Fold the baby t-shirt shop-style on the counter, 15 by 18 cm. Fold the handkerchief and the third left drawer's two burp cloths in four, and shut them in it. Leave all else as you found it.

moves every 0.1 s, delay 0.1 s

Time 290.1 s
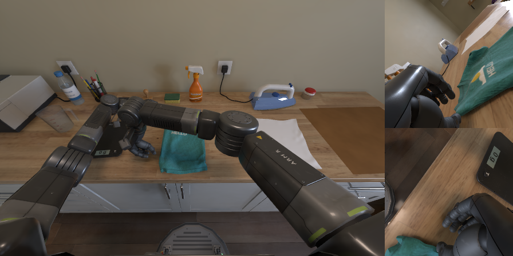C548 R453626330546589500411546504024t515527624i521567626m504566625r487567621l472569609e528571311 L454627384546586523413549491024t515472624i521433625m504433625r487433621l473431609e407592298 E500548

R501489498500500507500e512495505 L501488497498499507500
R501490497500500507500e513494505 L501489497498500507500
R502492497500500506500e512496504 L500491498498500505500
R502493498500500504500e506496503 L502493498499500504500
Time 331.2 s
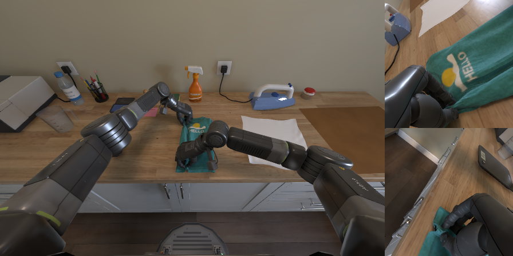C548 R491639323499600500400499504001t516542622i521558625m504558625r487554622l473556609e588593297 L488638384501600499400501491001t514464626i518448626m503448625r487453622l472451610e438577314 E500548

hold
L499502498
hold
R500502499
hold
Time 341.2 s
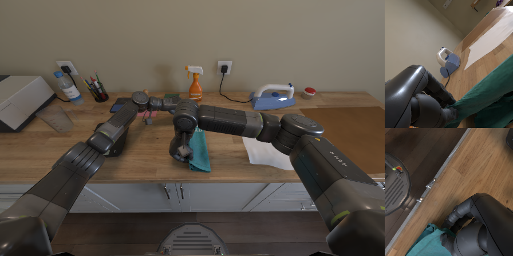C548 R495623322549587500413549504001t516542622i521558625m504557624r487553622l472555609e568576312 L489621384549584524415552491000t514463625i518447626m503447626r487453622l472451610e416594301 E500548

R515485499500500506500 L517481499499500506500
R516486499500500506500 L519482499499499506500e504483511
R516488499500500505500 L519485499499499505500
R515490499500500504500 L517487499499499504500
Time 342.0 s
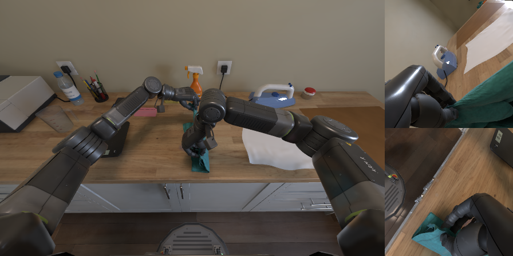C548 R505615322537593500407537504000t516542622i521558625m504557624r487553622l472555609e584574307 L500611384537590521409540489000t514463625i518447626m503447626r487453622l472451610e420584308 E500548

hold
hold
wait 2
R499499499 L499498499
hold
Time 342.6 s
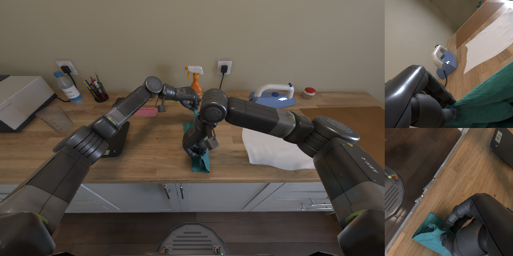C548 R505615322537593500407537504000t516542622i521558625m504557624r487553622l472555609e583574307 L500611384537590521409540489000t514463625i518447626m503447626r487453622l472451610e420584308 E500548

hold
hold
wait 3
R497499499500500499500 L497500498501500499500
R494500499500500497500 L494501498501500497500
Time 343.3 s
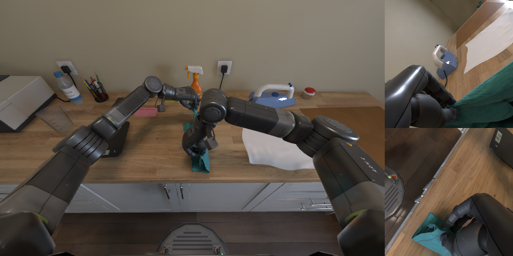C548 R504615322537593500407537504000t516542622i521558625m504557624r487553622l472555609e583574308 L500611384538590522409541489000t514463625i518447626m503447626r487453622l472451610e419584308 E500548

R490502499500500495500 L489504499501500495500
R487504499500500494500 L486506499502500495500
R484505499500499493500 L483508499502500494500
R482507499500499493500 L482509499502501493500
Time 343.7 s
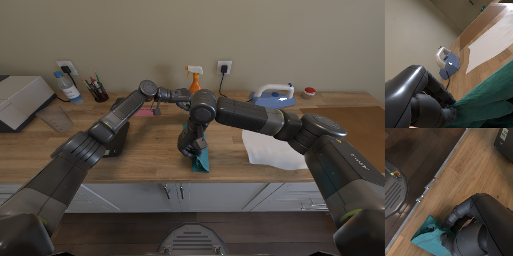C548 R500617322544590500410544503001t516542622i521558625m504557624r487553622l472555609e575574311 L495614384544587524412547490000t514463625i518447626m503447626r487453622l472451610e417588305 E500548

R482510499501500493500 L482511499501501493500
R482512499501500494500 L482513499501501494500
R483513498500500495500 L483514498501501495500
R484513498500500495500 L484514499501501496500
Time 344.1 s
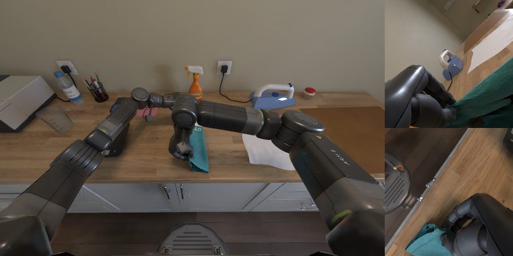C548 R493622322552585500415552503001t516542622i521558625m504557624r487553622l472555609e564574313 L488619384552582524417555492000t514463625i518447626m503447626r487453622l472451610e415593301 E500548

R484513499500500496500 L485514499501501496500
R483513499500500497500 L485513499
R483513499 L485515498500501498500
R483512498501500499500 L485514499
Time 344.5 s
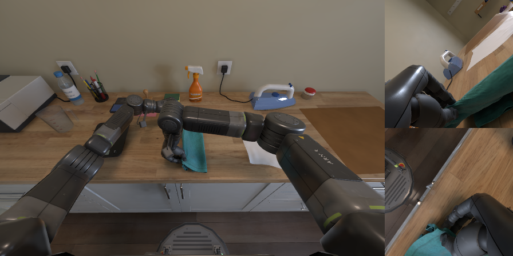C548 R486627322557582499418557503001t516542622i521558625m504557624r487553622l472555609e555576313 L482625384556579524419559493000t514463625i518447626m503447626r487453622l472451610e416596300 E500548

R483511498 L485514499500500499500
R483511499500500499500 L485513499
R483511499 L483513499
R482509499 L483512499501500500500
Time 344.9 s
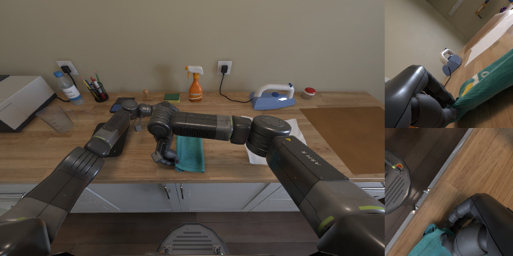C548 R480631322558582500418558503001t516542622i521558625m504557624r487553622l472555609e549578313 L476630384557579524420560493000t514463625i518447626m503447626r487453622l472451610e416597299 E500548

R483507499 L484510499
R484506499e483499498 L486508498501499500500
R488505499 L489505499501499500500
R491502499 L492503499
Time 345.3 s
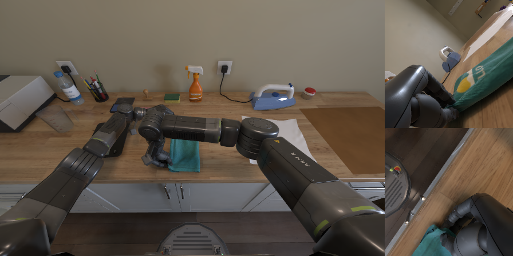C548 R472635322558582500418558503001t516542622i521558625m504557624r487553622l472555609e541578312 L469635384557578526420560494000t514463625i518447626m503447626r487453622l472451610e415597298 E500548

R496500499 L496501499
hold
hold
hold
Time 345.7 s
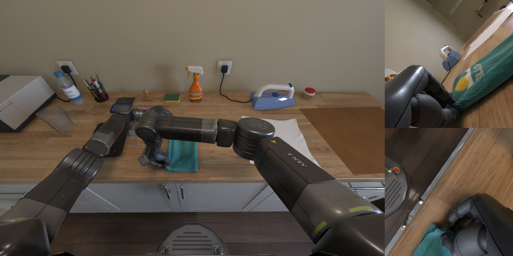C548 R471635322558582500418558503001t516542622i521558625m504557624r487553622l472555609e539578311 L468636384557578526420560494000t514463625i518447626m503447626r487453622l472451610e415597298 E500548

hold
hold
hold
R502499499 L502498499
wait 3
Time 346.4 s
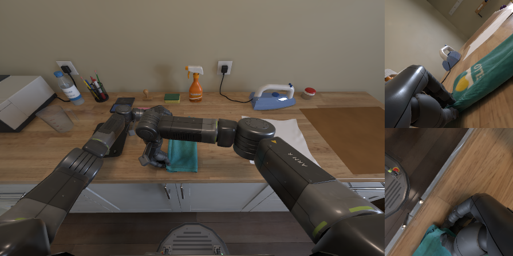C548 R471635322558582500418558503001t516542622i521558625m504557624r487553622l472555609e540578311 L468635384557578526420560494000t514463625i518447626m503447626r487453622l472451610e415597298 E500548

hold
Lt504474490
Rt500507497i499494498m500499499r500503500l500504500 Lt503482493i502509497m501502498r500495500l499496500
Rt499494501i500503500m500505500r500510500l499510501 Lt502498497i502496499m501493499r499485501l499489501
Rt499486502i500509500m500509501r500512500l500513500 Lt501510499i502487500m501487499r500483500l499482501
Rt499484502i500510500m500509501r500510500l500510500 Lt501512500i501482500m500487500r501489499l500487500
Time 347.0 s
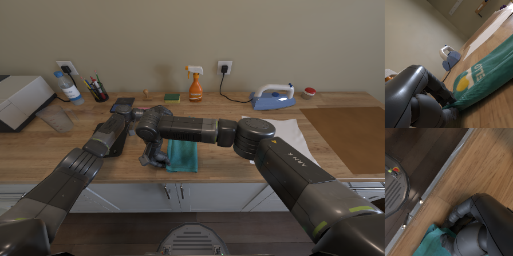C548 R471635322558582500418558503010t515537623i521561625m504562625r487562622l472564610e540578311 L468635384557578526420560494007t515463624i520443626m504441625r487440623l471440611e415597298 E500548

Ri500507501r500506500l501506499 Lt500512500i501488499r501492499l500490499
Rt500495501 Lt500505500i500496499m500497500l501495499
Lt500501500i500501499
hold
